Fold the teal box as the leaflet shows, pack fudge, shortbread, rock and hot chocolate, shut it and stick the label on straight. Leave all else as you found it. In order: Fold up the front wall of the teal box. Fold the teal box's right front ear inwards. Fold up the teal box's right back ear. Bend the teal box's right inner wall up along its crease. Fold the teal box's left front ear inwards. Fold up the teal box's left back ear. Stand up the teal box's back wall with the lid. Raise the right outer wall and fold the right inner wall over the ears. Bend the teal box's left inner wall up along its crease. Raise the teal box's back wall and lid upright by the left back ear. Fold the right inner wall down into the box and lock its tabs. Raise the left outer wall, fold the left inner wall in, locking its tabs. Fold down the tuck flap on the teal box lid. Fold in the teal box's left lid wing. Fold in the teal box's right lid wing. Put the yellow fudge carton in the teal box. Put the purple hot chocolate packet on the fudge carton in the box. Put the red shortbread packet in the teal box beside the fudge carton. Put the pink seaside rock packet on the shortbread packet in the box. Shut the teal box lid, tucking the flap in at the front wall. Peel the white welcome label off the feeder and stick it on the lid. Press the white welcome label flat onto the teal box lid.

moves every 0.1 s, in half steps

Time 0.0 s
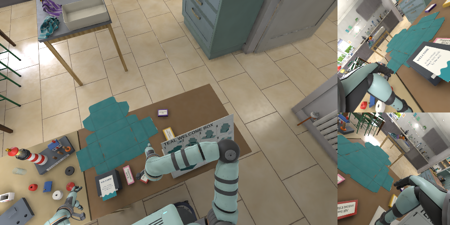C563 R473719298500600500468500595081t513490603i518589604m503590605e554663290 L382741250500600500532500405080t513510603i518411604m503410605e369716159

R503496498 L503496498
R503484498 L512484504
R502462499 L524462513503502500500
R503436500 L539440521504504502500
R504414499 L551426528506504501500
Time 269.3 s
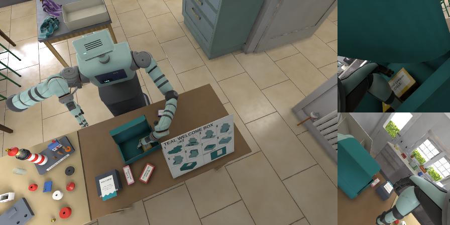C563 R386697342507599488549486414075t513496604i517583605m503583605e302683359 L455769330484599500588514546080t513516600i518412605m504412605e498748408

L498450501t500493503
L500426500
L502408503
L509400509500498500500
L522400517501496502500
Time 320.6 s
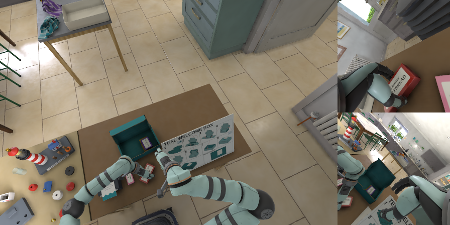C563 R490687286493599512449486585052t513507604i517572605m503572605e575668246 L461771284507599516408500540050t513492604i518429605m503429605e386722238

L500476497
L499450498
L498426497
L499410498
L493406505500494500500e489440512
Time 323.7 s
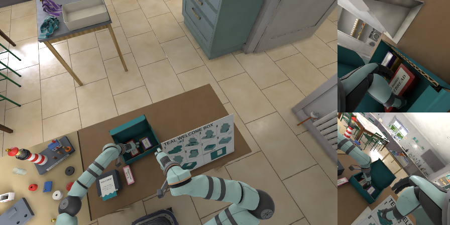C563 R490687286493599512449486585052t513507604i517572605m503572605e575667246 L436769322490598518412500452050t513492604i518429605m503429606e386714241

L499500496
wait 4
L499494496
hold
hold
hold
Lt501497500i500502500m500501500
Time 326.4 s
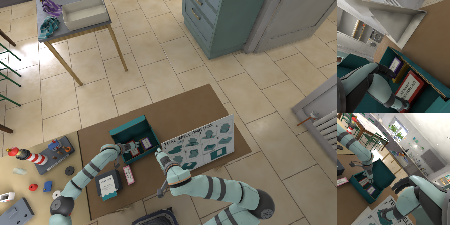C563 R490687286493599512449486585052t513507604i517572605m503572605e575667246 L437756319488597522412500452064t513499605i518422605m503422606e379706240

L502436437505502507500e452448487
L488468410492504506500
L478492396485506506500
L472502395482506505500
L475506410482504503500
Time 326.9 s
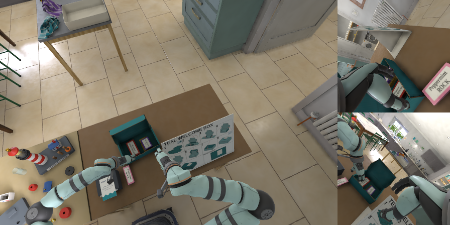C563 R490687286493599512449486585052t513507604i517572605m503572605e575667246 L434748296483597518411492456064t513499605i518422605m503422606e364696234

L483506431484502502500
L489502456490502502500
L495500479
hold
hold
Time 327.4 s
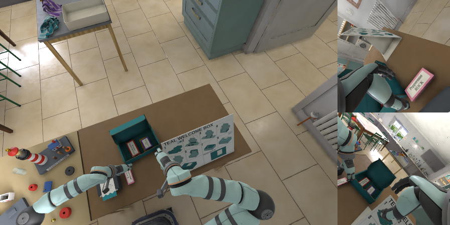C563 R490687286493599512449486585052t513507604i517572605m503572605e575667246 L432749286481598511410488458064t513499605i518422605m503422606e359695231

hold
hold
L501510492500500497500t500497500i500503500m500502500
L502524486501500494500t500495500i500505500m500505500
L502536482500500493500t500495500i500505500
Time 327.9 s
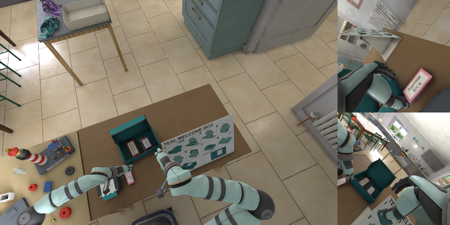C563 R490687286493599512449486585052t513507604i517572605m503572605e575667246 L432752285483598511410489458060t513497605i518425605m503424606e358697230

L502546479500500493500t500497500i500502500m500501499
L503546483501500494500t500490500i500506500m500503499
L500540490t500498500i500502500m500501500
L499538496t500501500i500499500
L500536497i500498500
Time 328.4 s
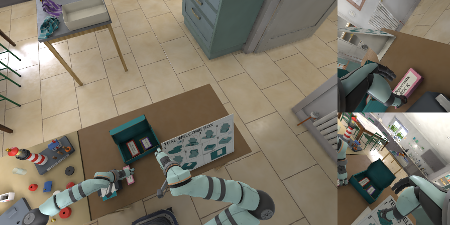C563 R490687286493599512449486585052t513507604i517572605m503572605e575667246 L433764282487599511410493458050t513491605i518429605m503428605e357707228

L500532497
L500526497
L499516498
hold
hold
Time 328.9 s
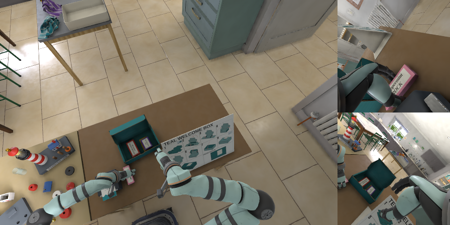C563 R490687286493599512449486585052t513507604i517572605m503572605e575667246 L433771282487599511410493458053t513493605i518428605m503428605e358711228

hold
L499496496t500495500i500505500m500505500
hold
Lt500495500i500505500m500505500
Lt500496500i500505500m500505500
Lt500496500i500505500m500505500
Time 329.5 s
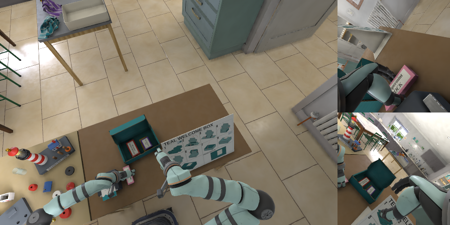C563 R490687286493599512449486585052t513507604i517572605m503572605e575667246 L433771282487599511410493458040t513487605i518435605m504435605e358711228

Lt500496500i500505500m500505500
Lt500496500i500505500m500505500
Lt500499500i500501500m500501500
Lt500495499i500503499m500501499
Lt500494499
Lt500493499i500504499m500502499
Lm500503500
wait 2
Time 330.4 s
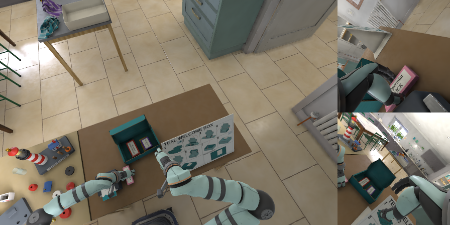C563 R490687286493599512449486585052t513507604i517572605m503572605e575667246 L433771282487599511410493458036t513486604i518438605m503437606e358711228

L499472498
L499446498
L499424498
L503408498
L514400495500504500500
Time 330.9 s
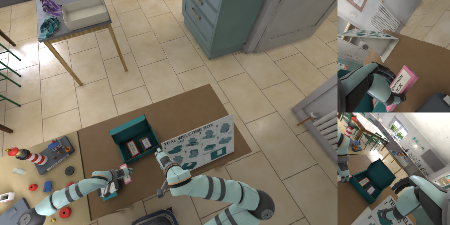C563 R490687286493599512449486585052t513507604i517572605m503572605e575667246 L433753282487599511410493458036t513486604i518438605m503437606e357701228

L531406495502510499500
L559436507503518500500
L576466527504520502500
L544494567503506500500
L500512600503490500500
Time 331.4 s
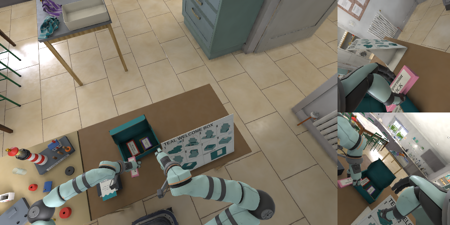C563 R490687286493599512449486585052t513507604i517572605m503572605e575667246 L446742289488598514406493468036t513486604i518438605m503437606e368694237

L473520612503480500500
L466518605503478500500
L472514581503482500500
L479510557504488502500
L488504528504492502500
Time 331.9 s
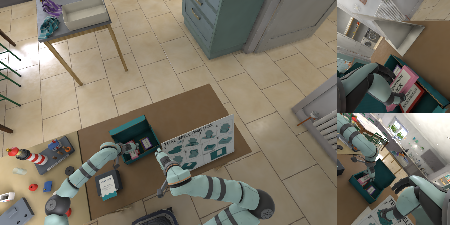C563 R490687286493599512449486585052t513507604i517572605m503572605e575667246 L440747315485598512412492453036t513486604i518438605m503437606e381699242

L493500507
hold
L496498498502500499500
hold
hold
hold
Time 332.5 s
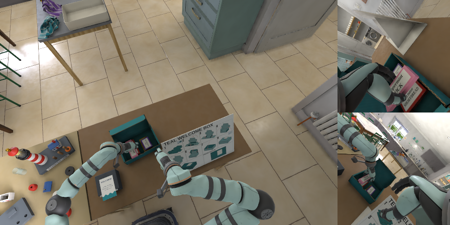C563 R490687286493599512449486585052t513507604i517572605m503572605e575667246 L439747316485598513412493452036t513486604i518438605m503437606e381699242

L499496496
L496498501
L489500512
L484508526
L483520532
L485534523
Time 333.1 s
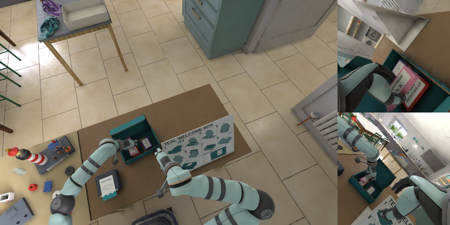C563 R490687286493599512449486585052t513507604i517572605m503572605e575667246 L437750321485598513412493452036t513486604i518438605m503437606e386702243

L491546509
L499548498
L499540496e512520499
L499532496e510514500
L499522496
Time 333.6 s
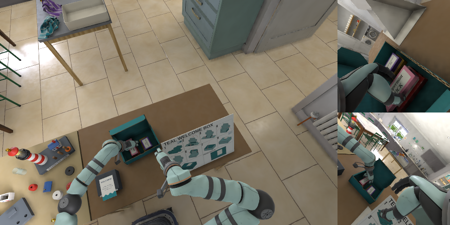C563 R490687286493599512449486585052t513507604i517572605m503572605e575667246 L436762322485598513412493452036t513486604i518438605m503437606e389708243

L499512496
hold
hold
hold
Rt500494500i500505500m500505500 Lt500497500i500502500m500502499
Lt500501500i500501500m500501500
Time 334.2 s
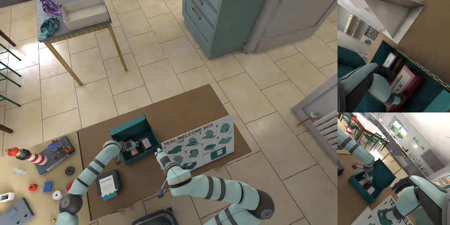C563 R490687286493599512449486585055t513506604i517573605m503573605e575668246 L436764322485598513412493452036t513486605i518437605m503437606e389709243

Li500499500m500499500
Rm500502500 Lt500501500i500498500m500498500
Lt500502500i500497500m500497500
Lt500503500i500497500m500497500
Lt500508500i500492500m500490500
Lt500512500i500487500m500486500
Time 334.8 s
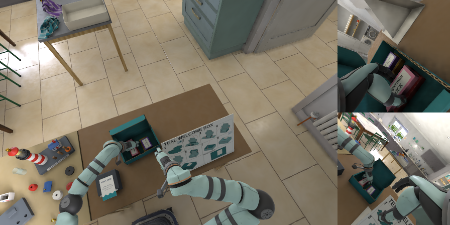C563 R490687286493599512449486585063t513501604i517577605m503577605e575668246 L436764322485598513412493452043t513490605i518434605m503434606e389709243

Lt500511500i500487500m500487500
Lm500492499
hold
hold
hold
hold
